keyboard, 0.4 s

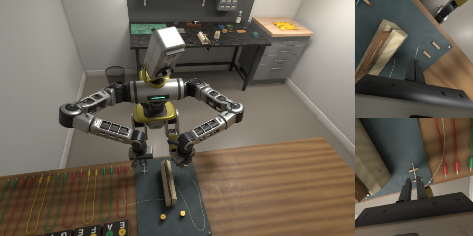R -114 889 519, 6 100 1, -100 7 -8, 14. L 80 884 513, -2 100 0, 78 1 62, 1. Base. Camera 1808, 5 72 69, 100 -7 0

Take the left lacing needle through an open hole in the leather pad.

R> d16 r16 s22 i8 e24 l14 L> d9 r22 s32 q34 x1
